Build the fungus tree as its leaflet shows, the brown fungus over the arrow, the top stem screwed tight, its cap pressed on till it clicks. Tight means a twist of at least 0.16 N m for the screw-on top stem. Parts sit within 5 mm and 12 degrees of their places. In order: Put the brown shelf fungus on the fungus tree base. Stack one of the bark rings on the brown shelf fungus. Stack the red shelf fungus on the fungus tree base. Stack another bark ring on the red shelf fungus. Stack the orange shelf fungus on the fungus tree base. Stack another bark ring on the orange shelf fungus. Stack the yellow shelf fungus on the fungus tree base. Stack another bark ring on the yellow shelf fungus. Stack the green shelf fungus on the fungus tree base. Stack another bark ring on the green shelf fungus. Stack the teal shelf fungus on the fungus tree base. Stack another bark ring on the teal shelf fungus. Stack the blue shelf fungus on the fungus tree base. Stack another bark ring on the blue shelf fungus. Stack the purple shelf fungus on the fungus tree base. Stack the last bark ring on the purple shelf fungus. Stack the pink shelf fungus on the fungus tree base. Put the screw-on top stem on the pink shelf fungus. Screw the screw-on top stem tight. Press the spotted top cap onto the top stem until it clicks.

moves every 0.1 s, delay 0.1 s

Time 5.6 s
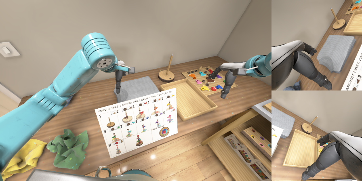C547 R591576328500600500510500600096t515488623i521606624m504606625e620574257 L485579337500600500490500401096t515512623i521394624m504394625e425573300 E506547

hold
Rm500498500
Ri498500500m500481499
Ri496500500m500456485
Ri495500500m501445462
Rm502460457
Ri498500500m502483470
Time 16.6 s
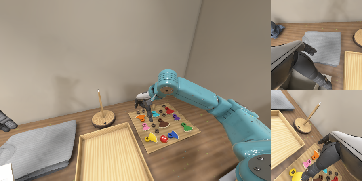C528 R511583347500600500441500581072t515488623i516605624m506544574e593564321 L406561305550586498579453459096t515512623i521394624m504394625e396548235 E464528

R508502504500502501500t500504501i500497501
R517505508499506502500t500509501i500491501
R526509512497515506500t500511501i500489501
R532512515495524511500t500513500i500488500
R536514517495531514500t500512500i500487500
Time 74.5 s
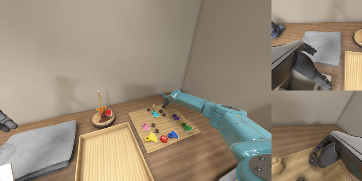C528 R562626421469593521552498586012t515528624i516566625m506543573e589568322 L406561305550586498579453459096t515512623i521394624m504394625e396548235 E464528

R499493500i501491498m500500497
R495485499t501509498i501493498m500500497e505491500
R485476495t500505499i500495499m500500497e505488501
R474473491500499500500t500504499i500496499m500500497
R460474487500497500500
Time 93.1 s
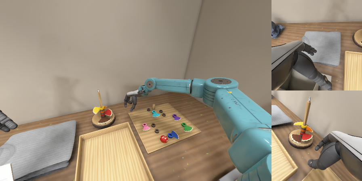C528 R493600378473593474426498567022t515521624i515573625m506543574e579546330 L406561305550586498579453459096t515512623i521394624m504394625e396548235 E464528

R555512488500459501500
R555514486499458501500
R553517484499463500500
R549521483499471500500
R540523483499482500500
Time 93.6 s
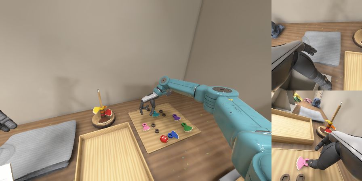C528 R522607371495593464400497505022t515521624i515573625m506543574e581553329 L406561305550586498579453459096t515512623i521394624m504394625e396548235 E464528

R525522486499492499500
R512516490499497499500
hold
hold
R500500500
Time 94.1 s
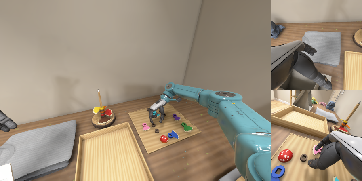C528 R534615365502593462401497488022t515521624i515573625m506543574e585557327 L406561305550586498579453459096t515512623i521394624m504394625e396548235 E464528

hold
hold
R500509494
R501517487e509500495
R502521485
R502520487t500502500i500498500
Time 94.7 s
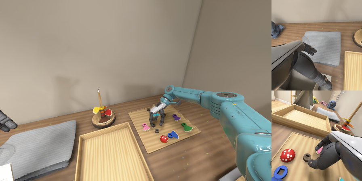C528 R535620362502593462401497488022t515521624i515573625m506543574e586557326 L406561305550586498578453459096t515512623i521394624m504394625e396548235 E464528

R501518490t500508500i500492500
R501513494t500502500i500496500
R501506497t500504499i501495499m500500499
Rt499500500i500498500m500500501
Rt500502500i500496500
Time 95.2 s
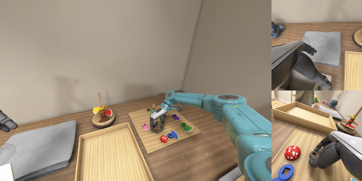C528 R535627358502593462401497489014t515526624i516567625m507543573e589559324 L405561305550586498579453459096t515512623i521394624m504394625e396548235 E464528

Rt500502501
Rt500499500i500499500
Rt500503499i500497499m500500499
Rt501507498i501493498m500500497
Rt501509498i501491497
R499500500t501509498i501492498m500500497
R498493500t501510498i501492498m500500497
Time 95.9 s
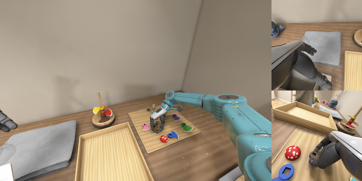C528 R535627358502593462401497489012t515527624i516564625m507543572e589559324 L405561305550586498579453459096t515512623i521394624m504394625e396548235 E464528

R495485501m500500497
R487475504500502500500t500506499i500495499m500500497
R476470508500504500500t500503500i500497500m500500497
R461471513500511500500m500500497
R449475517500518500500m500501498
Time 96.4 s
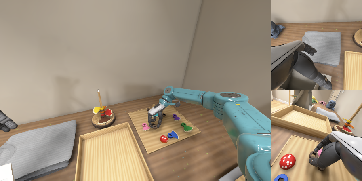C528 R530617360501593462400497491012t515527624i515565625m507543568e588556325 L405561305550586498579453459096t515512623i521394624m504394625e396548235 E464528

R444475518500524500500i501496499e486490508
R446472517501528500500t500505499i501495499
R451464516501530501500t500506498i501494498m500500499
R457456514501530501500t501508498i501493498
R463449511500530501500t501508498i501492498m500501498
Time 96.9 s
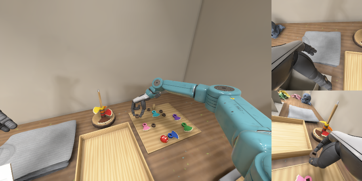C528 R502602368486593465406498533013t515527624i515565625m507544565e582551329 L406561305550586498579453459096t515512623i521394624m504394625e396548235 E464528

R467445509500529501500t501509498i501491498e494471502
R468444509500529501500
R467446510500530500500t501510498i501490498m500500499
R460454512500530500500
R453461514500528500500
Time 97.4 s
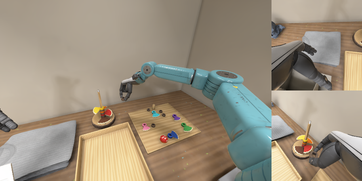C528 R483575374470593477436498577012t515527624i515564625m507545563e576537330 L405561305550586498579453459096t515512623i521394624m504394625e396548235 E464528

R449472515500523500500
R450482515501517500500
R461493512501509500500e455491499
R474499508e470496498
R487501505
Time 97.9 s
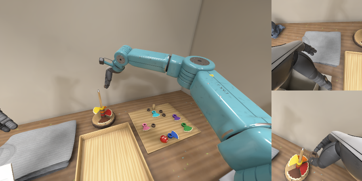C528 R459561382464593490466497594012t515527624i515564626m507545563e551527332 L406561305550586498579453459096t515512623i521394624m504394625e396548235 E464528

Rt500507499i501493498
Rt500504499i501496498m500500501
Ri501496499m500499502
Rm500499503
hold
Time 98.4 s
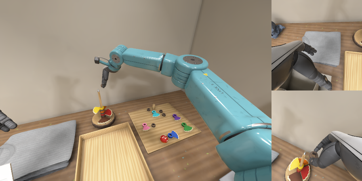C528 R456561383464593490466497594013t515527624i515565625m507545564e546526332 L406560305550586498579454459096t515512623i521394624m504394625e396548235 E464528

hold
hold
hold
R492501501
R483502502500499500500
R478505502500497500500
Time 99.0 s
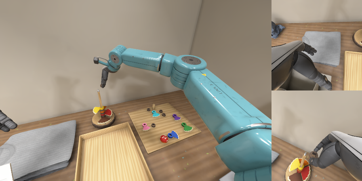C528 R453561383464593490466497594012t515527624i515565626m507544566e545526331 L406560305550586498579453459096t515512623i521394624m504394625e396548235 E464528

R480507502500497500500
R488510501
R495512500500499500500
R499513500
R500513500
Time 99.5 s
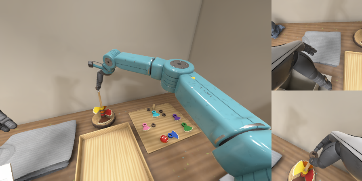C528 R447566383465593488463497593012t515527624i515565626m507544566e537529331 L406561305550586498579453459096t515512623i521394624m504394625e396548235 E464528

R500513500
R500512500
R500514500
R501517500
R500526500e502508501
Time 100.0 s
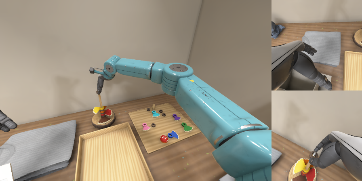C528 R447573383465593488463497593012t515527624i515565626m507544566e538533332 L406561305550586498579453459096t515512623i521394624m504394625e396548235 E464528

R500535500e501512502
R500541500e500517502
R500542500e499520502
R500536500e498516501
R500529500t501503499i500497499m500500501
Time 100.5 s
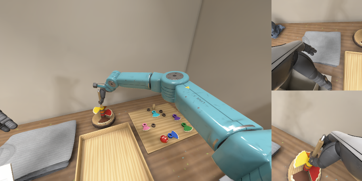C528 R447592384465593488463498593013t515527624i516565626m507544566e538540333 L406561305550586498579453459096t515512623i521394624m504394625e396548235 E464528

R500519500t500501500i500499500
R500512500t500499500i500501500m500500499
R500506500t500499500i500501500m500500499
Rt500498500i500502500
Rt500497500i500503500
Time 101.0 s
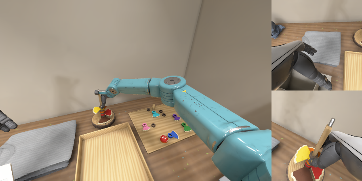C528 R447600384464593488463497593015t515525624i515567626m507544565e537545333 L406561305550586498579453459096t515512623i521394624m504394625e396548235 E464528

Rt500495500i500506500m500500502
Rt500497500m500500505
Rm499500506
Rm499500505
Rm500500504
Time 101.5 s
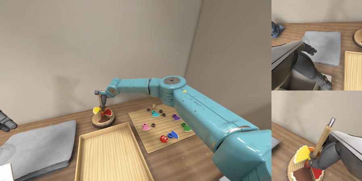C528 R447600384464593488463497593022t514522624i515573626m506544571e537545333 L406561305550586498579453459096t515512623i521394624m504394625e396548235 E464528

Rt501500500m500500502
R500499500m500500502
hold
hold
hold
R506494502t500498500i500501499
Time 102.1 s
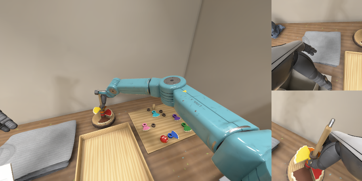C528 R447600384465593488463497593022t515521624i515573626m506543574e537545333 L406561305550586498579453459096t515512623i521394624m504394625e396548235 E464528

R515488505
R527483508i500501500
R537483508500501501500
R550489506500504501500e549491502
R560497502499507501500e558493498
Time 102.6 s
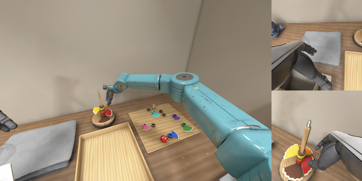C528 R460593387464592489464497593024t515520624i515574625m506543574e548542334 L406561305550586498578453459096t515512623i521394624m504394625e396548235 E464528

R564503496498511502500e562496493
R565506491498516504500
R564508487499518504500
R564510485499519504500
R563510484499519504500
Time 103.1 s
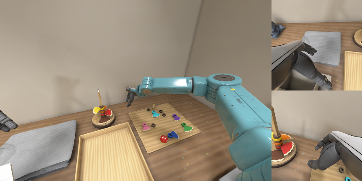C528 R493595383457590498489497599024t515520624i515574625m506543574e579541330 L406561305550586498578453459096t515512623i521394624m504394625e396548235 E464528

R563509484499519504500
R563509483500519504500
R563510483500520504500
R563510483500520504500
R563509483501519504500
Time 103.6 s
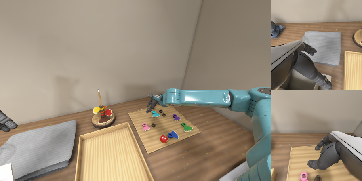C528 R526599375451586515525497597024t515520624i515574625m506543574e606547313 L406561305550586498578453459096t515512623i521394624m504394625e396548235 E464528

R563509482501519504500e534505455
R562510482501519504500e530506453
R561510483502519504500e525506452
R561510483502519503500e521506451
R561513483502518503500
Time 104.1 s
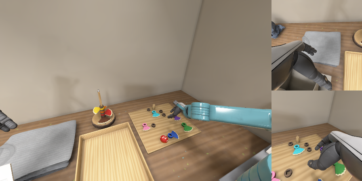C528 R559604367453582534556497583024t515520624i515574625m506543574e623550289 L405561305550586498578453459096t515512623i521394624m504394625e396548235 E464528

R560515484502516503500
R556516487502511502500
R550518489501506500500
R535519495500503500500
R518517500
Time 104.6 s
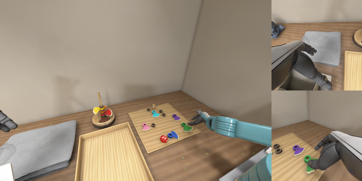C528 R588612360459579546572498569024t515520624i515574625m506543574e628551266 L405561305550586498579453459096t515512623i521394624m504394625e396548235 E464528

R506510501
hold
hold
hold
R495505505
R491510510
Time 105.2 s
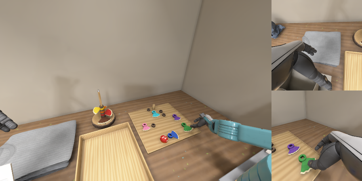C528 R591616361459579546573498569024t515520624i515574625m506543574e629552265 L406561305550586498579453459096t515512623i521394624m504394625e396548235 E464528

R487516514
R486519516500500499500
R488518514
R491514510t500502500i500497500
R494510507t500508500i500492500
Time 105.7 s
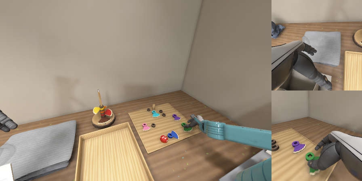C528 R585624367459579546573497569024t515520624i515574625m506543574e626556276 L406561305550586498579453459096t515512623i521394624m504394625e396548235 E464528

R496507505t500502500i500498500
Rt501509499i501492498m500500498
R499501500t500502500i500496500m500500499
Rt500503500m500500501
R500501500500499500500t500504499i500495499m500500501
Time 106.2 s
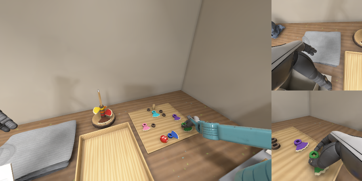C528 R583627369460579546573497569015t516526624i516568625m506544573e625557281 L406561305550586498579453459096t515512623i521394624m504394625e396548235 E464528

Rt500511497i501488496m500500497
Rt501512497i502487496
Rt500510498i501491498m500500497
Rt500508498i501493498m500500497
Rt500509498i501492498m500500497
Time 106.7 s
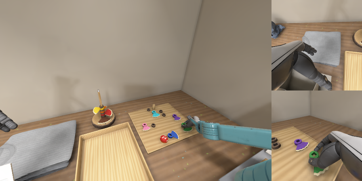C528 R583627369459579546572497569014t516526624i516566625m506544571e625557280 L406561305550586498579453459096t515512623i521394624m504394625e396548235 E464528

Rt500512497i501489497m500500497
R500499501t500513497i502488497m500500497
R499493501t500514496i502487496m500500497
R497484501t500516496i502485496m500500497
R492472501i502484495m500500497
R485462501t501516496m500501498e502496497
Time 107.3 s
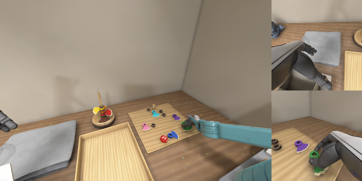C528 R582624370459579546572497569013t515527624i516566625m506544565e625556280 L406561305550586498579453459096t515512623i521394624m504394625e396548235 E464528

R474455503
R464452504500499500500t502517496i502483495m500501499
R456454505t502518495i502482494
R451458506500499500500t502520494i502480493
R448462506500499500500
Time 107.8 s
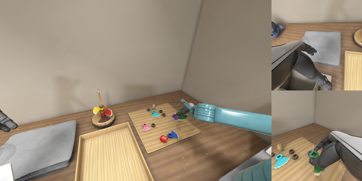C528 R567601371459579545572497570013t515527624i517566625m506545563e624553285 L405561305550586498579453459096t515512623i521394624m504394625e396548235 E464528

R447464506500498500500
R445466506
R444468506
R443470506500499500500
R442471506
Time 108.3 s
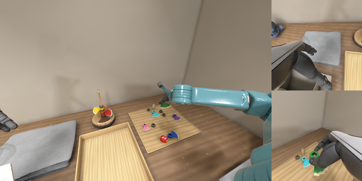C528 R539583374458579544570497571013t515527624i516566625m506545563e610545309 L405561305550586498579454459096t515512623i521394624m504394625e396548235 E464528

R441474506500499500500e450474537
R441476506
R440478507
R438481506
R438484506e440483515
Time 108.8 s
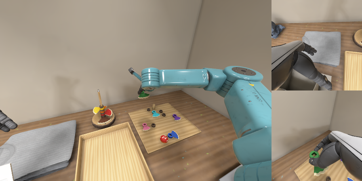C528 R508569377458579544570497572013t515527624i516566625m506545563e582533327 L406561305550586498579454459096t515512623i521394624m504394625e396548235 E464528

R437487506e440484509
R437490506
R437492506
R440495506
R445496506501499501500
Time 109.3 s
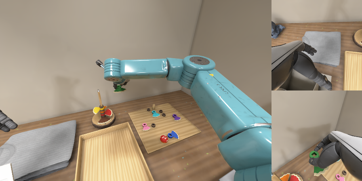C528 R475562380458580544570497572013t515527624i516566625m506545563e549527332 L406561305550586498579454459096t515512623i521394624m504394625e396548235 E464528

R458499505
R473499503e472498492
R488500502e487499496
R497499501e495499499
hold
